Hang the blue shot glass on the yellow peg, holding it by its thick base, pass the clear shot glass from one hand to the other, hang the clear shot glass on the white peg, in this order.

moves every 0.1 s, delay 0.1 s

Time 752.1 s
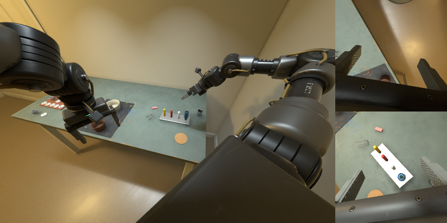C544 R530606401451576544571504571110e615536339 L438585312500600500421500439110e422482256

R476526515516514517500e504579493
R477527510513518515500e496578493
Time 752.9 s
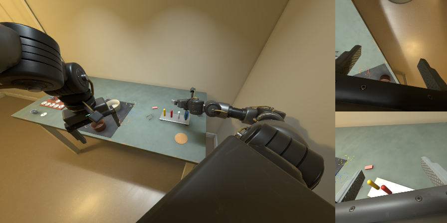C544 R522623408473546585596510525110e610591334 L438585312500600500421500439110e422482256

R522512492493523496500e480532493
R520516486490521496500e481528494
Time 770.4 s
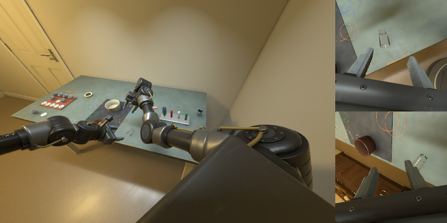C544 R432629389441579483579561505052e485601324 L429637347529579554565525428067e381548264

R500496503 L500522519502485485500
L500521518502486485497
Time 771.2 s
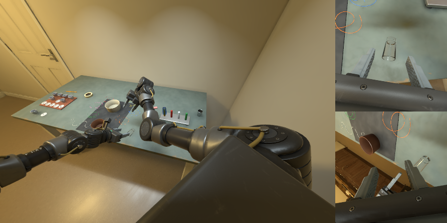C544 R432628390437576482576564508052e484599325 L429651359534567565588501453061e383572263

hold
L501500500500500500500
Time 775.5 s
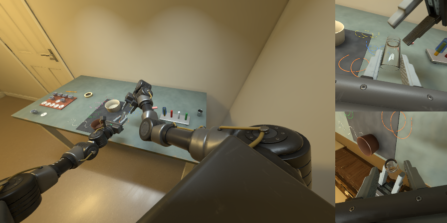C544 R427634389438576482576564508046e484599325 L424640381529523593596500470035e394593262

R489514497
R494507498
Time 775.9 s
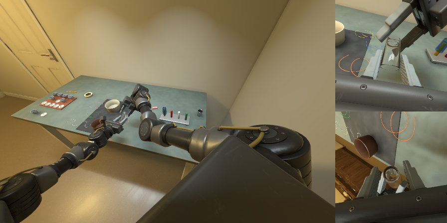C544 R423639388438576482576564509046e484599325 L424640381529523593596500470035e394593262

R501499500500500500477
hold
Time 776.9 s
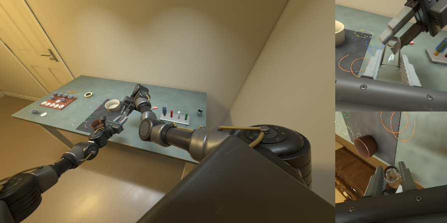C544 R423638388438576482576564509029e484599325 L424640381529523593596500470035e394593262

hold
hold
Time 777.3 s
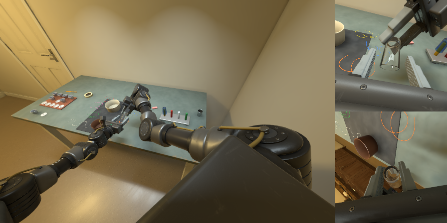C544 R423639388438576482576564509029e484599325 L424639381529523593596500470058e394592262

R502498503 L500500497
R504495509 L498498492
R512492516502502498500 L495496485
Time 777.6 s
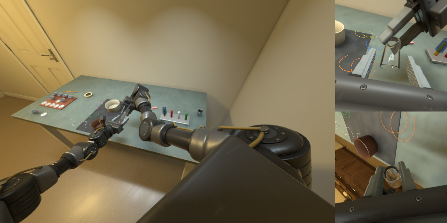C544 R423638388438576482576564509029e484599325 L424639381529523593596499470058e393593262

R525490519505504495500 L492494478
R538492516508507492500 L492493473
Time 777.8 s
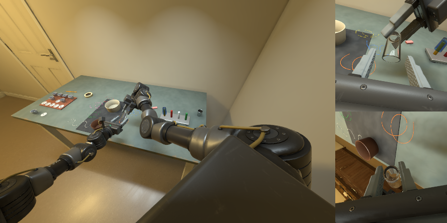C544 R425637391438577483577564509029e485597327 L423639378529523593596499471058e390592260

R546494511511508491500 L492492471
R549496507512509490500 L493493475
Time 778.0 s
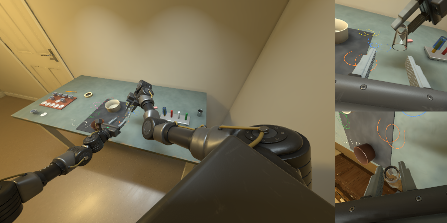C544 R433635395442581490580559509029e487601327 L421638373529523593596500471058e385591256

R551496506513509489500 L494495482
R552496506513510489500 L497497490
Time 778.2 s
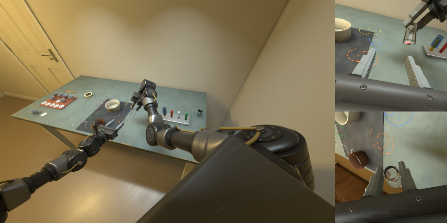C544 R442634397447585501585553508029e491608324 L420636368529523593596500471058e380589252

R552496506513510489500
R551496506513509489500
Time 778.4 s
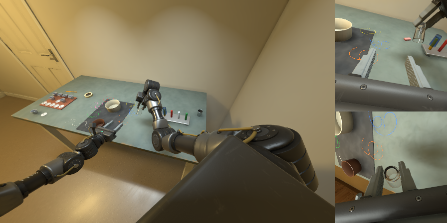C544 R453633398454588512589545507029e498615323 L419635365529523593596500471058e378589250

R552496506513509489500
R552496506513509490500
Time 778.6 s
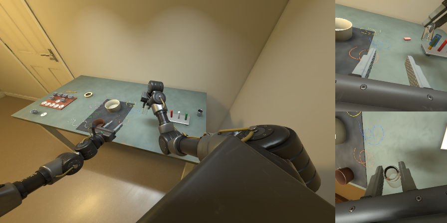C544 R463632399462590524593538505029e506621322 L419635365529523593596500471058e378589249

R552495506513510490500
R552494506513510490500e554514506
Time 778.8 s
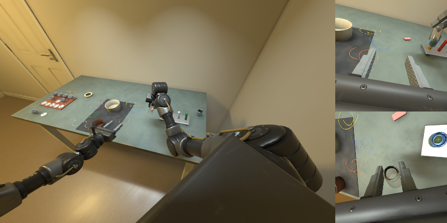C544 R473631400471589534595531502029e516626323 L419635365529523593596500470058e378589250

R552494505513510489500
R552494505513509489500
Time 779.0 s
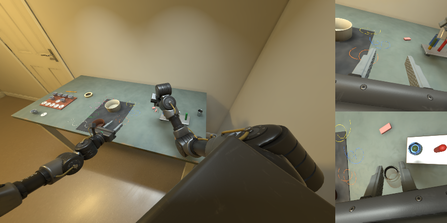C544 R484630402480587544597524497029e527629324 L419635365529523593596499470058e378589250

R553493505513509490500
R552493505513509490500
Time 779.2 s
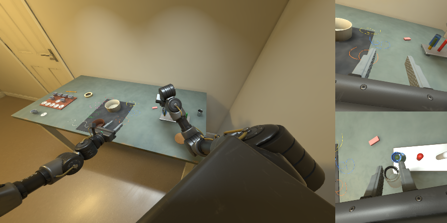C544 R494629403490584553598516493029e540630326 L419635365529523593596499470058e378589250

R552493505513510490500
R546496505513509490500
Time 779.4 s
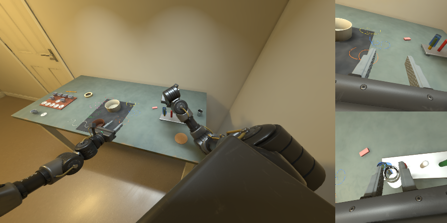C544 R505628404499579561599511488029e554629328 L419635365529523593596499470058e378589250

R537502504512508491500
R525506503509506493500
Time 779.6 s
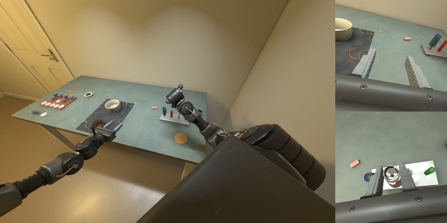C544 R514627405509573568598505482029e567624331 L419635365529523593596500470058e378589250

R514509501506504495500
R506508500503503498500
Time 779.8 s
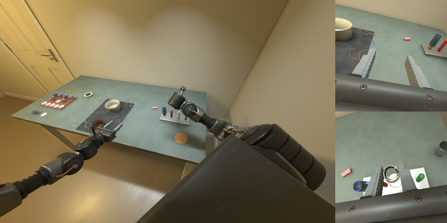C544 R520628406516567573597501477029e578618335 L419635365529523593596500470058e378589250

R502504500502501499500
hold
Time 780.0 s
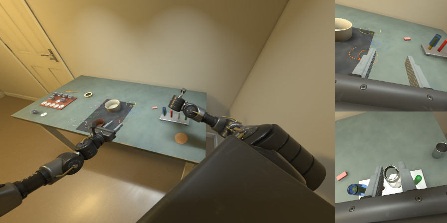C544 R522630406519564574597500475029e581614336 L419635365529523593596500470058e378589250

R500499500500500500500
hold
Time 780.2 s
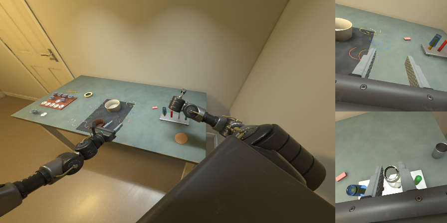C544 R522630406519564575597500475029e582614337 L419635365529523593596499470058e378589250

R500501500
R500506500499500500500
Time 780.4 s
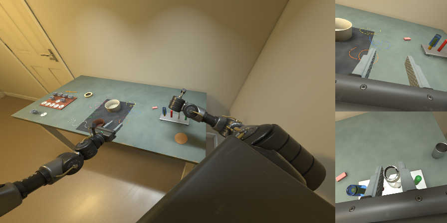C544 R522630406519564574597500475029e581614337 L419635365529523593596500470058e378589250

R500513500498500501500
R499522499
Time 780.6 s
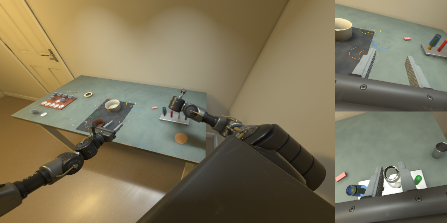C544 R522631406519564574597500475029e581614336 L419635365529523593596499470058e378589250

R500527499499500500500
R500526500
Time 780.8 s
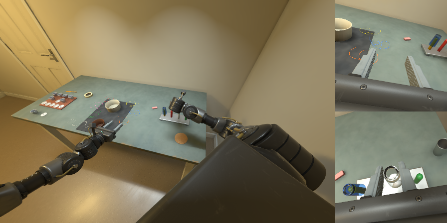C544 R522635406519566573597500475029e581615335 L419635365529523593596500470058e378589250

R500523500
R500517500
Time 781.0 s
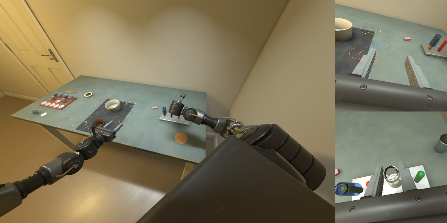C544 R522641406519566573597500475029e582615336 L419635365529523593596500470058e378589250

R500511500500500500517
R500505499
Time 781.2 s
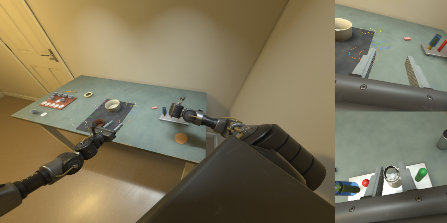C544 R522645406519566573597500475029e583614336 L419635365529523593596500470058e378589249

R500502499
hold
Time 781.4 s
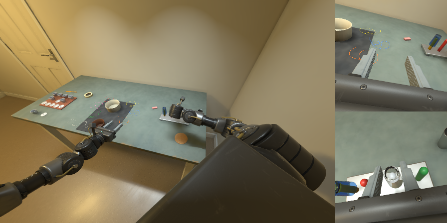C544 R522646406519566573597500475041e583614336 L419635365529523593596500470058e378589250

hold
hold
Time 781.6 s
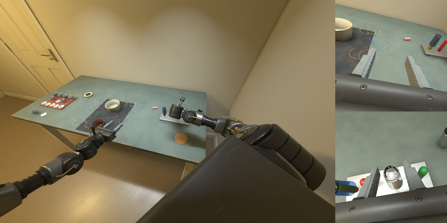C544 R522646406519566573597500475046e583614336 L419635365529523593596500470058e378589250

hold
hold
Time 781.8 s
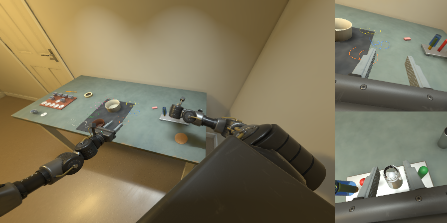C544 R522646406519566573597500475046e583614336 L419635365529523593596500470058e378589250

hold
hold
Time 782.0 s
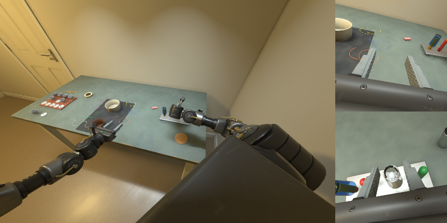C544 R522646406519566573597500475046e583614336 L419635365529523593596500470058e378589250

hold
R498495495
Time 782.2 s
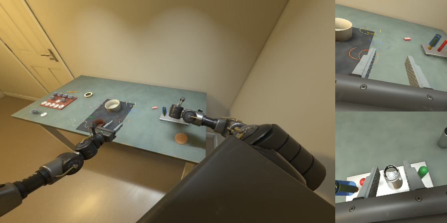C544 R522646406519566573597500475046e583614336 L419635365529523593596500470058e378589250

R497490490500500500505
R496483482500499500500
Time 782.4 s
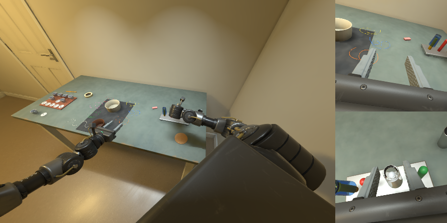C544 R522646405519566573597500475046e583614336 L419635365529523593596500470058e378589249

R496477476500497500517
R497469470500492500500
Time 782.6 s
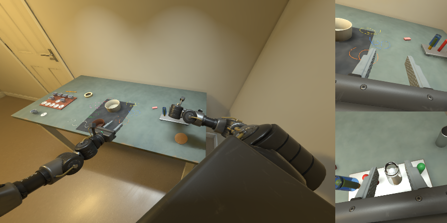C544 R521642402519566573597500475051e584614336 L419635365529523593596499470058e378589249

R499465468500487500511
R500467470500486500500
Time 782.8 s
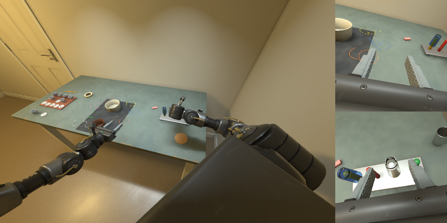C544 R520637396515566574598500480065e586614334 L419635365529523593596499470058e378589249

R501471475500488500504
R501479482500491500500
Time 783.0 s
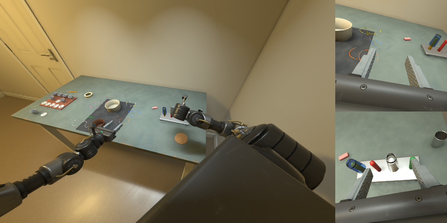C544 R520630390507566575600500490075e588616331 L419635365529523593596500470058e378589250

R500486489500494500500
R500493494
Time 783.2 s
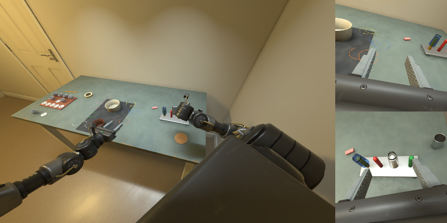C544 R520625386502566575600500497079e590617328 L419635365529523593596500470058e378589250

hold
hold
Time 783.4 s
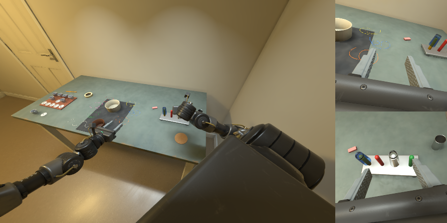C544 R520623384500566575600500500079e590617327 L419635365529523593596499470058e378589250

hold
hold
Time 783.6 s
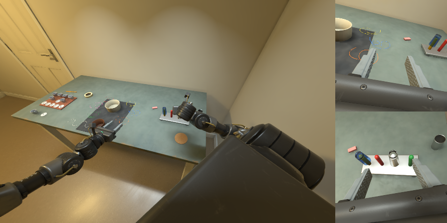C544 R520623384500566575600500500079e590617327 L419635365529523593596500470058e378589250

hold
hold
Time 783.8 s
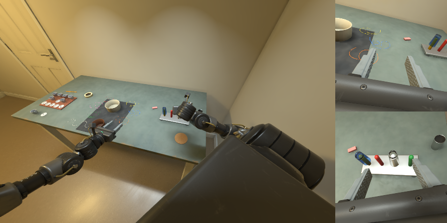C544 R520623384500566575600500500079e590617327 L419635365529523593596500470058e378589250

hold
hold
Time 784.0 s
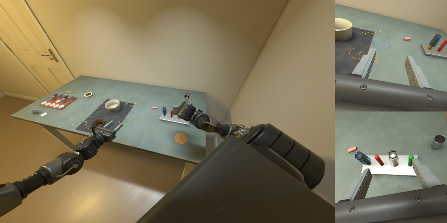C544 R520623384500566575600500500079e590617327 L419635365529523593596500470058e378589250

hold
hold
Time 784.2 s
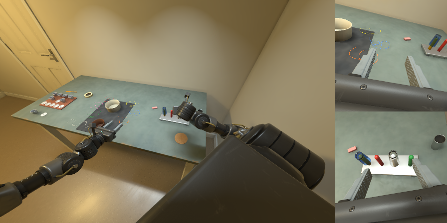C544 R520623384500566575600500499079e590617327 L419635365529523593596500470058e378589250

hold
R500500500
done
